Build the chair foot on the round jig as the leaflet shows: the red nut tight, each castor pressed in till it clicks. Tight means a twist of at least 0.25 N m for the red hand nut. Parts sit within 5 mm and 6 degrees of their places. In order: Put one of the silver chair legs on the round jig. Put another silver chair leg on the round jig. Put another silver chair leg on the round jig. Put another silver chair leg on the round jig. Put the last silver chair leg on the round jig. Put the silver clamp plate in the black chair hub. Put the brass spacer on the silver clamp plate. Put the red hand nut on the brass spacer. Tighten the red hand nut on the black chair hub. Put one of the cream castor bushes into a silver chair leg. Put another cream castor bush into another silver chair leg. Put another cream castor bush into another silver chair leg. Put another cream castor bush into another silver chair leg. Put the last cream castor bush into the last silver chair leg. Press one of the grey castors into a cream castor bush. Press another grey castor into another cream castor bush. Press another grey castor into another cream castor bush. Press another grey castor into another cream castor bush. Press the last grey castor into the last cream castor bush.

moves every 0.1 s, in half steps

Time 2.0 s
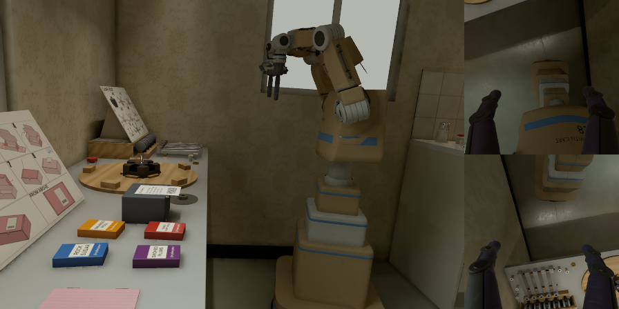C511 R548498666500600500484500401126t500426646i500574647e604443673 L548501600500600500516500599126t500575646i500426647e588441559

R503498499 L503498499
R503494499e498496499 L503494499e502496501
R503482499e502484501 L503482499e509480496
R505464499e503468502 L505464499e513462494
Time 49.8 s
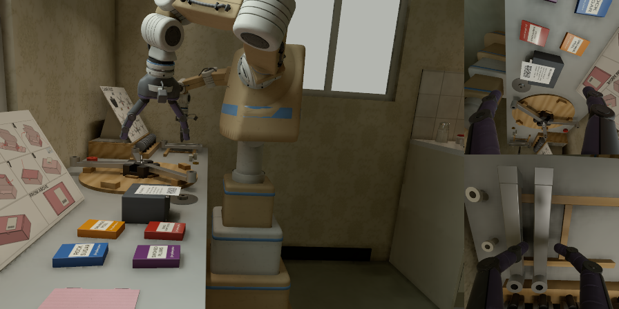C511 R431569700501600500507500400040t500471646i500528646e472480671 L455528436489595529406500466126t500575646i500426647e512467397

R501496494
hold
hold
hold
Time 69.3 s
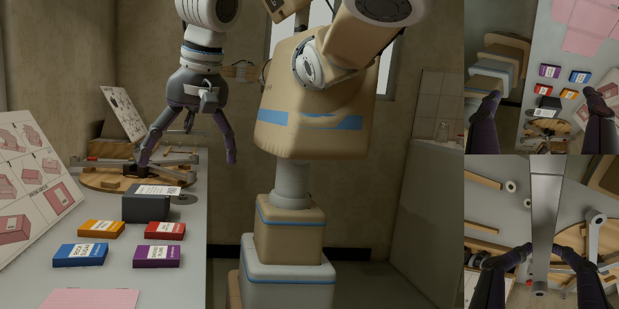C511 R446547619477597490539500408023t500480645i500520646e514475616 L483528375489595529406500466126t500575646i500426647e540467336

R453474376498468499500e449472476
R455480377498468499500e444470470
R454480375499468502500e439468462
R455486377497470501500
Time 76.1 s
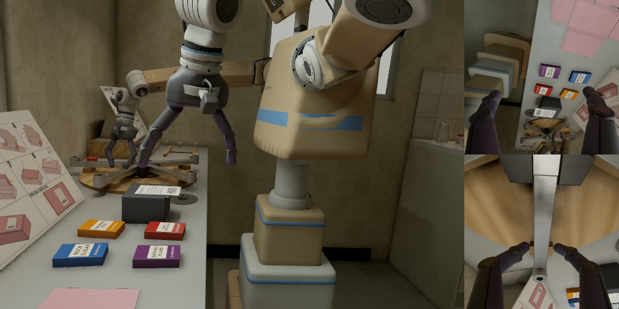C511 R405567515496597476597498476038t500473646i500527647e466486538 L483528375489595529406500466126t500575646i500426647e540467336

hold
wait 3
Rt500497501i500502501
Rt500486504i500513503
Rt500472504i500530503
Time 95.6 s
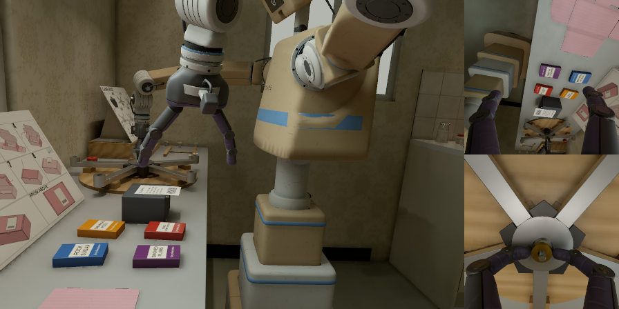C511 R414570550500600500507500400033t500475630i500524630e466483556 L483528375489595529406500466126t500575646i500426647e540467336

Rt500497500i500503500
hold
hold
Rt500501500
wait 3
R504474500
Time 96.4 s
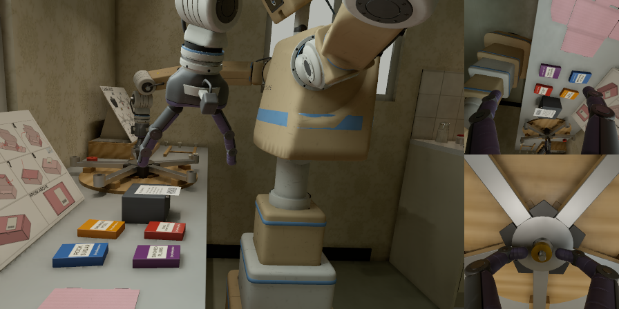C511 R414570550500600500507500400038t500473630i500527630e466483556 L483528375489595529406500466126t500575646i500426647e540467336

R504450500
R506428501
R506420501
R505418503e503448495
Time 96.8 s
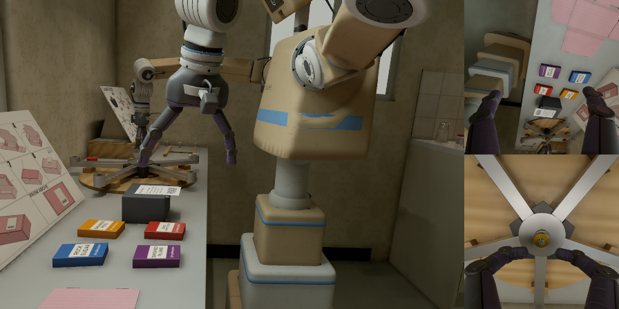C511 R414557550500600500507500400038t500473630i500527630e466474558 L483528375489595529406500466126t500575646i500426647e540467336

R506428501e505450491
R508458502
hold
hold
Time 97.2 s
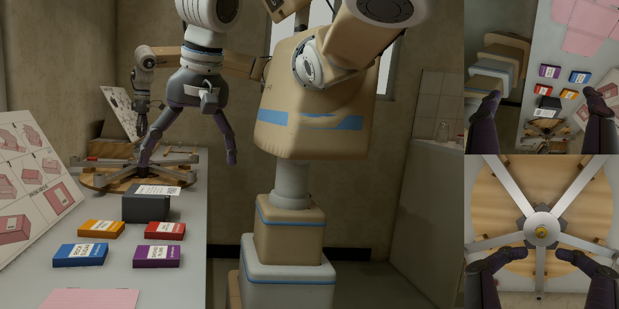C511 R414548550500600500507500400038t500473630i500527630e467467558 L483528375489595529406500466126t500575646i500426647e540467336

hold
hold
hold
B502495500
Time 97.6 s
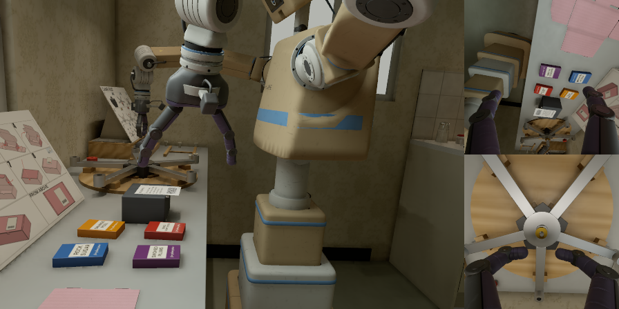C511 R414548550500600500507500400038t500473630i500527630e467467558 L483528375489595529406500466126t500575646i500426647e540467336

R503498502 B507485500
B512474500
B517465500
B521456500
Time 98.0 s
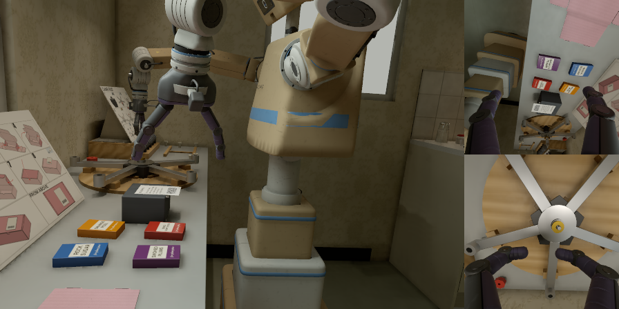C511 R408548562500600500507500400038t500473630i500527630e462467567 L477528387489595529406500466126t500575646i500426647e535466345

B524448500
B526443500
B528439500
B529438500
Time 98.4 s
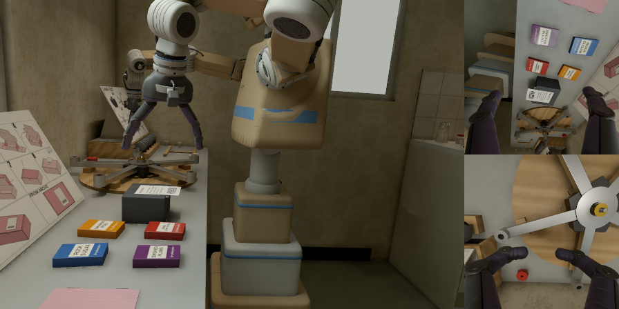C511 R395548586500600500507500400038t500473630i500527630e450467590 L464528410489595529406500466126t500575646i500426647e523466368

B529439500
B528441500
B524448500
B521453500
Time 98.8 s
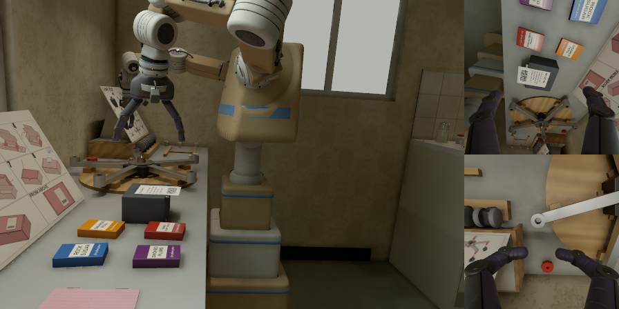C511 R382548608500600500507500400038t500473630i500527630e437467613 L452528433490595529406500466126t500575646i500426647e510467391

B517462500
B513472500
B508484500
hold
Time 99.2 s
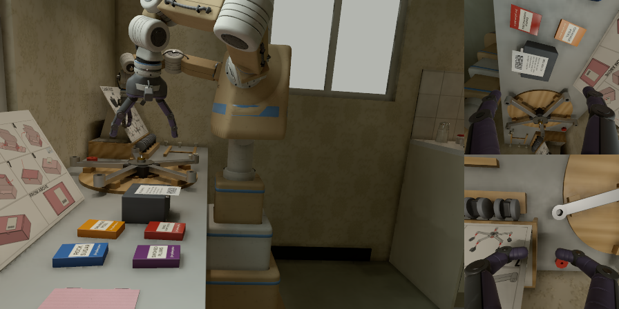C511 R376548618500600500507500400038t500473630i500527630e430467625 L446528443489595529406500466126t500575646i500426647e504467403

hold
hold
hold
hold
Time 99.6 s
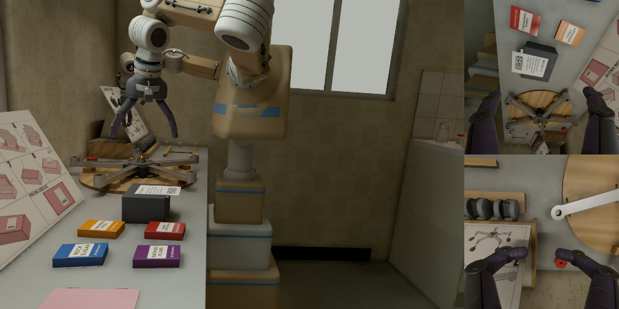C511 R377548618500600500507500400038t500473630i500527630e430467625 L446528442489595529406500466126t500575646i500426647e503467404

hold
hold
hold
Rt500497504i500503504
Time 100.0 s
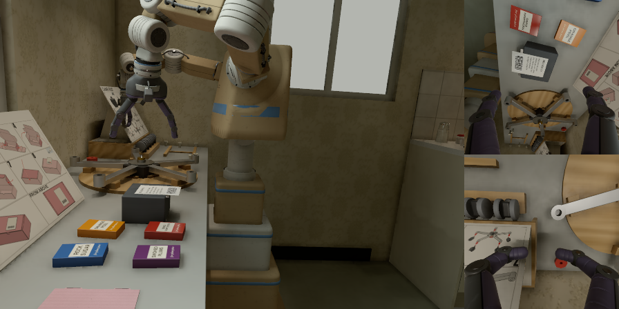C511 R377548618500600500507500400038t500473630i500527630e430467625 L446528442489595529406500466126t500575646i500426647e504467403

Rt500486512i500515512
Rt500469517i500532517
Rt500462512i500540512
Rt500472504i500527504
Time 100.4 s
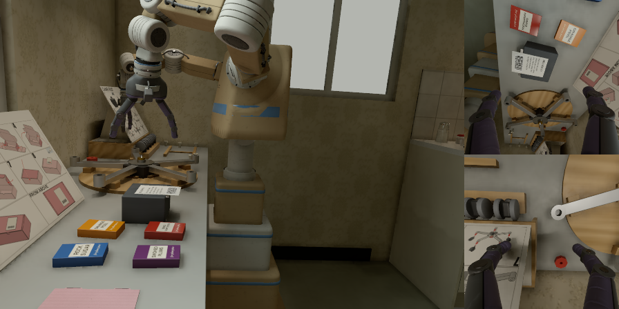C511 R377548618500600500507500400112t500437648i500565648e430467625 L446528442489595529406500466126t500575646i500426647e504467403

Rt500483499i500516499
Ri500506499
hold
Rt500501500i500498500
R510492483498496503500t500513500i500488500
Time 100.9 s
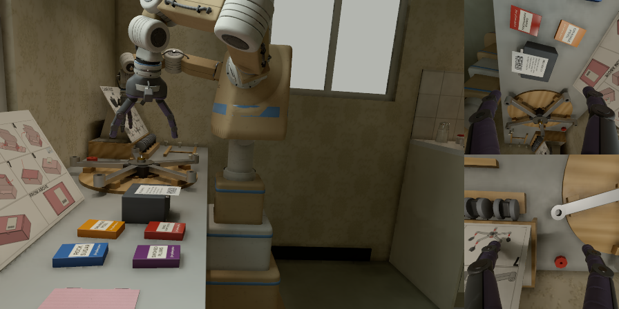C511 R377548618500600500507500400126t500426646i500573647e430467625 L446528442489595529406500466126t500575646i500426647e504467403

R517480454494490510500t500512500e512472535
R512480424491484520500t500510499i500490499e515470538
R498492400489478528500t500506499i500490499e508492523
R463512407487476531500t500505500i500489500e495524501
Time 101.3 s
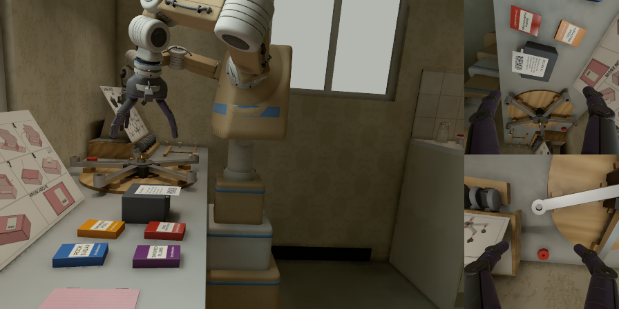C511 R377545602487599494518497402102t500440646i500559647e433463632 L447528442489595529406500466126t500575646i500426647e504467403

R427530435487476534500t500505500i500488500
R404548470490476533500t500506500i500487500
R397560499492478530500t500508500i500488500
R405572517493482528500t500508500i500488500
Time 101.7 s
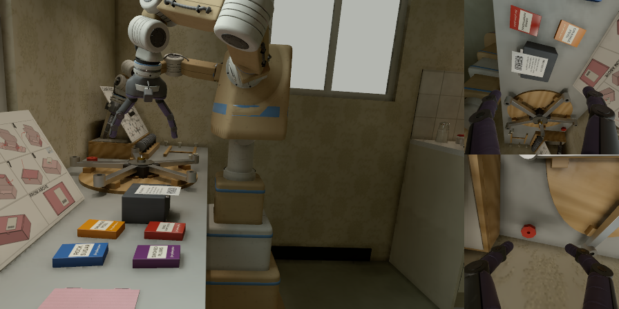C511 R359555593469594484535496407079t500448646i500544646e430473627 L446528442489595529406500466126t500575646i500426647e503467403

R418582522496484528500t500508500i500495500
R445580519497488521500t500508500i500495500
R469570514497492517500t500508500i500498500
R488544509500496512500t500508500
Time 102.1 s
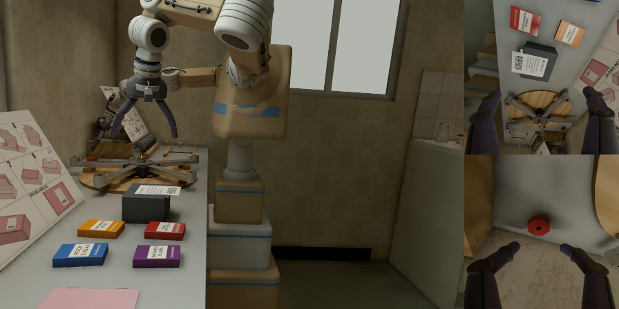C511 R346571596458588477544498410062t500458646i500537647e429490620 L446528442489595529406500466126t500575646i500426647e504467403

Rt500504500i500490499
Rt500501500i500499500
Rt500501500
hold
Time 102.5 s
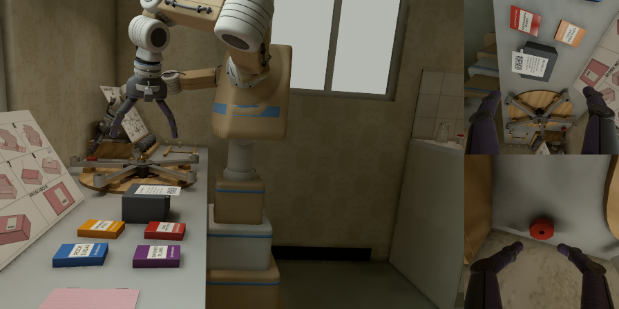C511 R345573596456587478545500411055t500462646i500534646e429492620 L446528442489595529406500466126t500575646i500426647e504467403

hold
R505498503
R504498505
hold
hold
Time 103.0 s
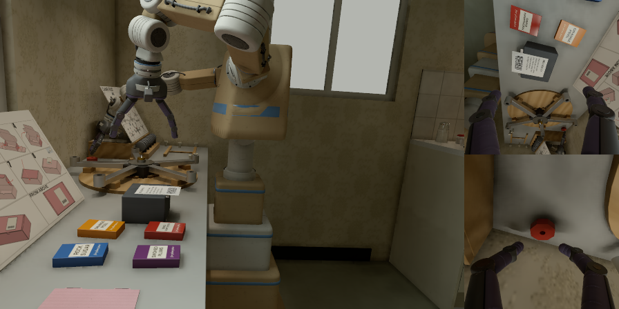C511 R345573596456587478545500411056t500463646i500535647e429492620 L446528442489595529406500466126t500575646i500426647e504467403

R505518503500494500500
R507538504500490500500e508548466
R507546504499492502500e514562460
R505538503e517564462
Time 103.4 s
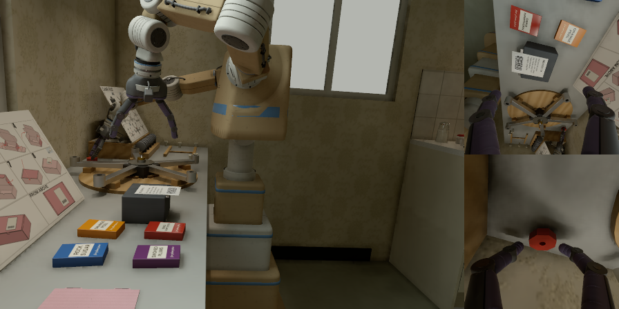C511 R345580597457587476549500413056t500463646i500535647e431500614 L446528442489595529406500466126t500575646i500426647e504467403

R504520500
hold
R505498503
R507498504500500500500t500506500i500494500
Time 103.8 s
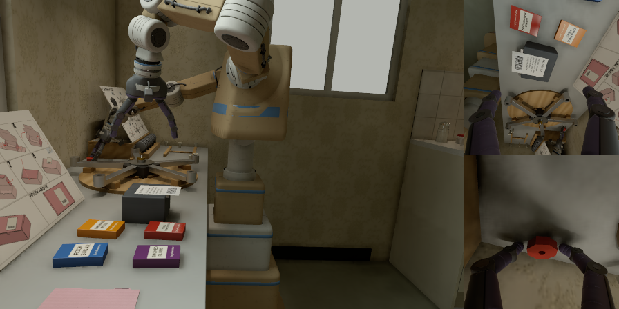C511 R345583596457587475549500413056t500463646i500535647e432505611 L446528442489595529406500466126t500575646i500426647e504467403

Rt500512500i500489500
Rt500503499i500495499
Rt500514496i500478494
Rt500526490i500462484
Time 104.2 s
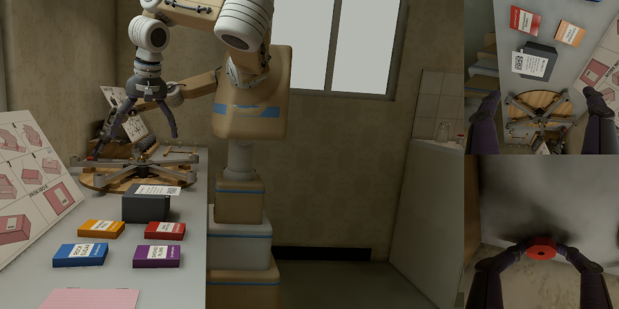C511 R345584597457587475550500413041t500470645i500527646e432505611 L446528442489595529406500466126t500575646i500426647e504467403

Rt500535485i500453475
Ri500455475
Rt500535484i500454474
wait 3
R508468502500494500500e493480500
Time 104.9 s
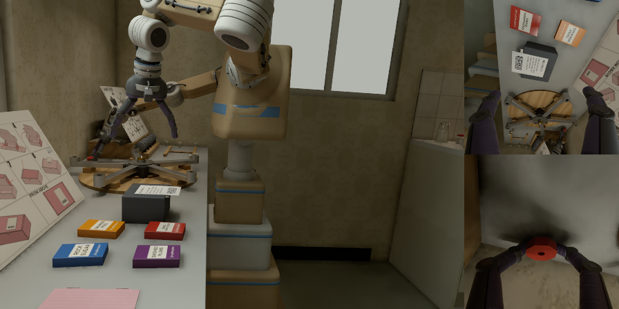C511 R345584597457587475550500413037t500473645i500526645e432505611 L446528442489595529406500466126t500575646i500426647e504467403

R512444500500486500500e485452510
R524430491500476500500e481430549
R546422476501462498500
R561414466501448498500
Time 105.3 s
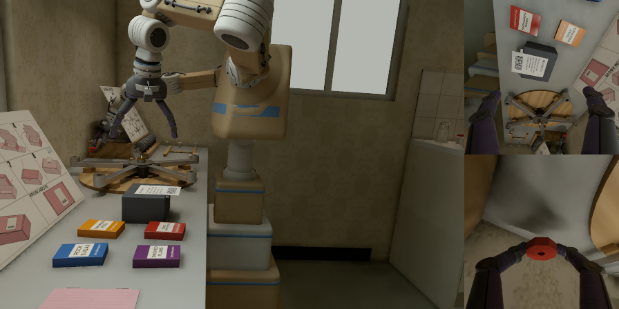C511 R350569593463587467567501425037t500473645i500526645e429493622 L446528442489595529406500466126t500575646i500426647e504467403

R579420455501436498500
R593436443499426497500
R602448434499420497500
R609460431501418498500
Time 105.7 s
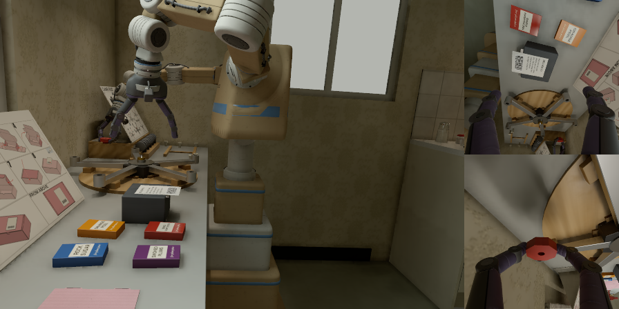C511 R369557580484587454595501469037t500473645i500526645e431482633 L446528442489595529406500466126t500575646i500426647e504467403

R613470429501416498500
R611478428501416498500
R612486426502414497500
R611494428501416498500
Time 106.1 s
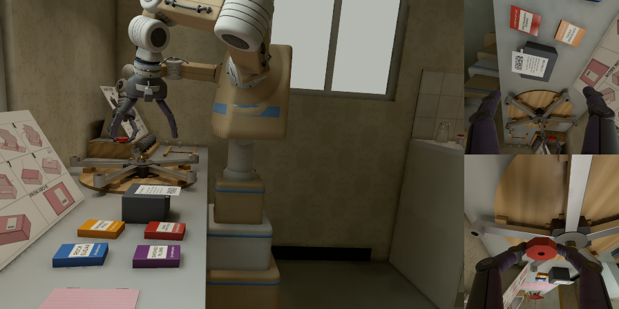C511 R392554565513588454596501528037t500473645i500526645e429475628 L446528442489595529406500466126t500575646i500426647e504467403

R609502427501418498500
R603510433501424498500
R582522446501438498500
R558528464500454500500
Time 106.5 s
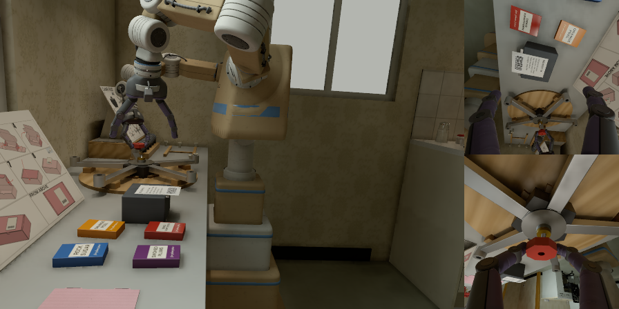C511 R411557552533588467571500571037t500473645i500526645e429473613 L446528442489595529406500466126t500575646i500426647e503467403

R533520482500474500500
R514506496
hold
hold
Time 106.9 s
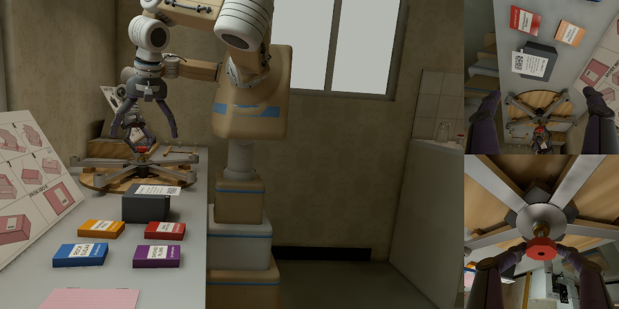C511 R414559550536588470565500576037t500473645i500526645e429474608 L446528442489595529406500466126t500575646i500426647e503466403

hold
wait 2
R501498503
hold
R502498501
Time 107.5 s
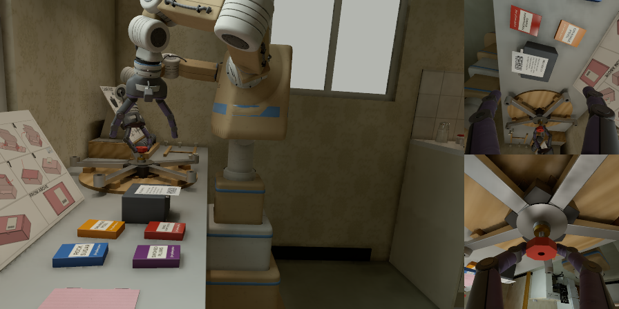C511 R413559550536588469566500576037t500473645i500526645e429474608 L446528442489595529406500466126t500575646i500426647e503466403

hold
hold
R502502504
R502508504
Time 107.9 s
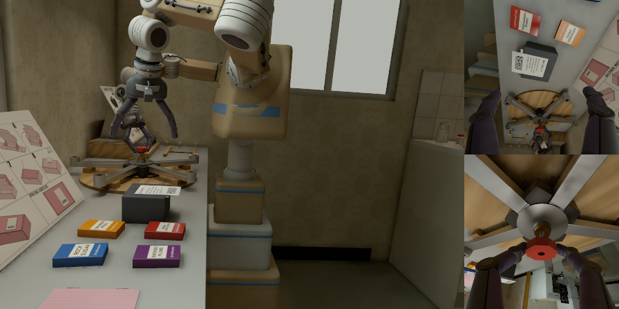C511 R413560550536588469566500576037t500473645i500526645e429474608 L446528442489595529406500466126t500575646i500426647e503466403

R503514502
R503514502
R503508502
hold
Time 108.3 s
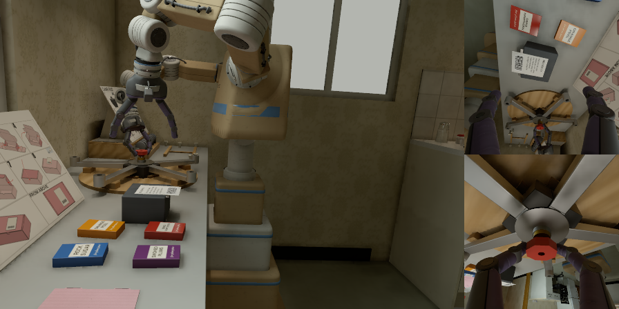C511 R414563550536588469565500576037t500473645i500526645e429476607 L446528442489595529406500466126t500575646i500426647e503466403

hold
Rt500518495i500474491
Rt500501500i500499500
Rt500498500i500502500
Rt500496500i500503500
Rt500492500i500508500
Rt500491500i500509500
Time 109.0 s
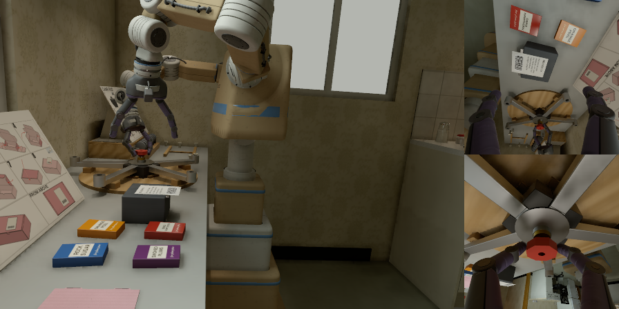C511 R414563550536588470566500576051t500466645i500533646e429476607 L446528442489595529406500466126t500575646i500426647e503466403

Rt500495501i500506501
hold
R501496503501482505500
R500492500506452513500
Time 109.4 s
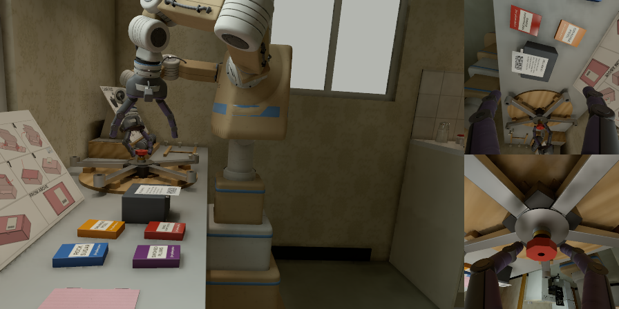C511 R413563550536589474558501581058t500463646i500537647e429476605 L446528442489595529406500466126t500575646i500426647e503466403

R500490496510432519500
R503492495510426522500
R505496499507424525500
R504496500504422525500e524482447
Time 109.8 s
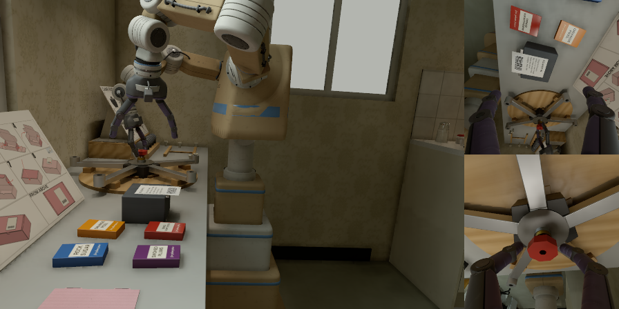C511 R413562550528596497507501600058t500463646i500537647e434469589 L446528442489595529406500466126t500575646i500426647e503466403

R505496503499426525500e517490471
R506496501496426523500e504494493
R508498502493424524500e495496513
R507498504492424523500e494486522
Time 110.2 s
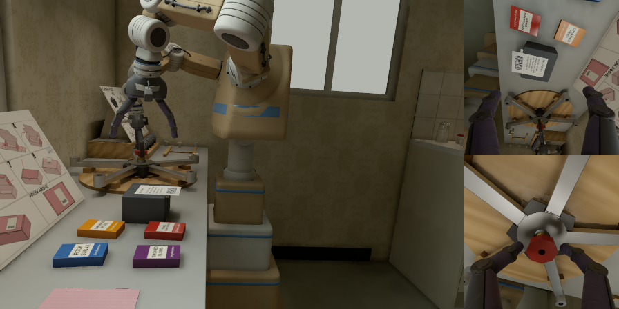C511 R413562550510599505454501589058t500463646i500537647e435467588 L446528442489595529406500466126t500575646i500426647e503466403

R507498504489432519500e495480525
R505496503489442515500
R503496502492462509500t500512500i500488500
R502498504
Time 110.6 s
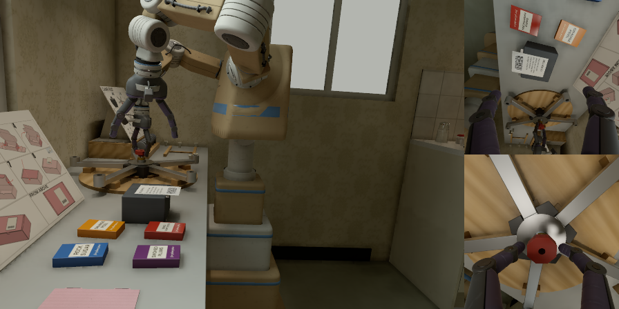C511 R414562550500600501425499566047t500469646i500532647e434463593 L446528442489595529406500466126t500575646i500426647e503466403

R502498504497496501500t500504500i500496500
Rt500509497i500486496
Rt500522492i500469488
Rt500533485i500455476
R502496501t500534484i500453474
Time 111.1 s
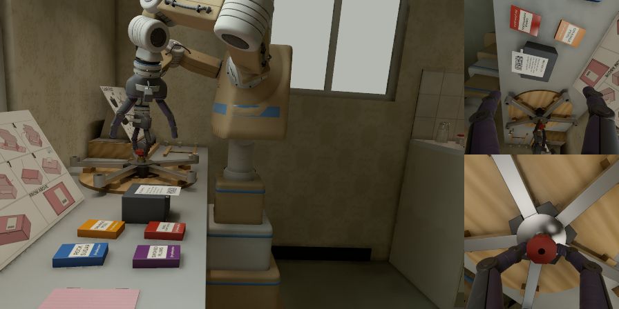C511 R414562550500600500425500566037t500473645i500527646e433462594 L446528442489595529406500466126t500575646i500426647e503466403

Rt500535484i500452474
R501496503500500500500
hold
Ri500453474
R503496502500526500500
R503496502500570500500
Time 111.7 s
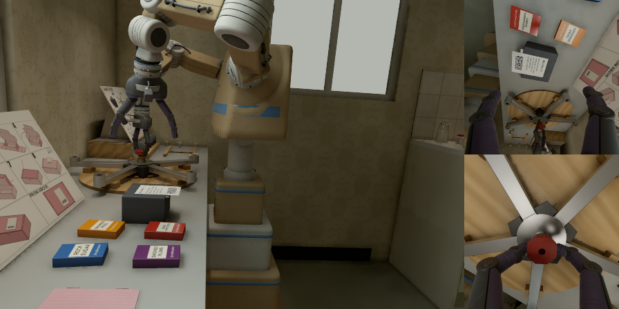C511 R414562550500600500434500575037t500473645i500527646e433463594 L446528442489595529406500466126t500575646i500426647e503466403

R502496504500602500500t500533485i500453475
R502496504500614500500
R503496502500616500500
R503496502500616500500
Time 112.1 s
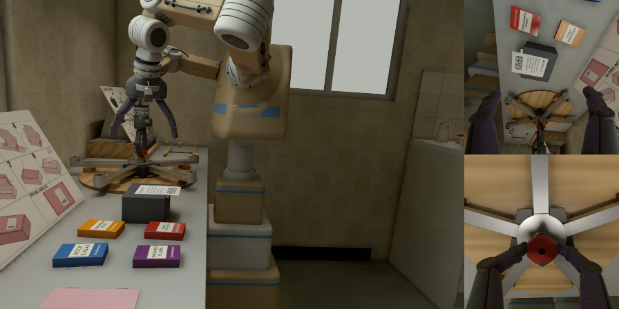C511 R414562550500600500511500599037t500473645i500527646e432468596 L446528442489595529406500466126t500575646i500426647e503466403

R503496502500616500500
R503496502500616500500e498514499
R503496502500614500500e498506499
R503494502500616500500e499502497
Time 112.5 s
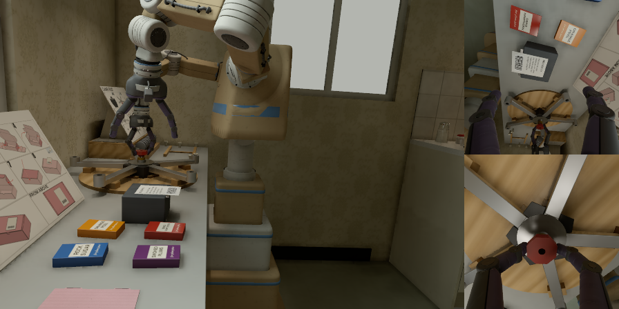C511 R414562550500600500581500559037t500473645i500527646e431471597 L446528442489595529406500466126t500575646i500426647e503467403

R503494502500616500500e499502497
R503496502500618500500e502498497
R503494502500614500500e502494497
R503494502500616500500e502496497
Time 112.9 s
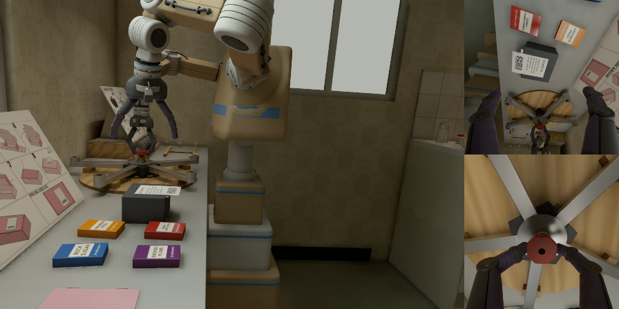C511 R414562550500600500598500479037t500473645i500527646e431471597 L446528442489595529406500466126t500575646i500426647e503467403

R502496501500616500500e500500496
R502494501500618500500e501500494
R503494499500616500500e500498496
R502494501500618500500e499504497
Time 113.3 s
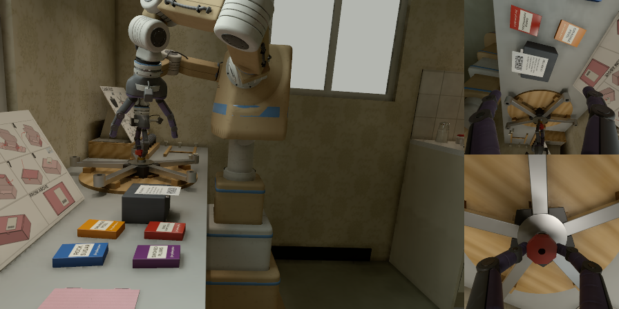C511 R414562550500600500548500412037t500473645i500527646e431471597 L446528442489595529406500466126t500575646i500426647e503467403

R502494501500616500500e499502497
R502494501500614500500e501496498
R502494501500616500500t500533486i500454476e502498497
R502494501500618500500e502498497
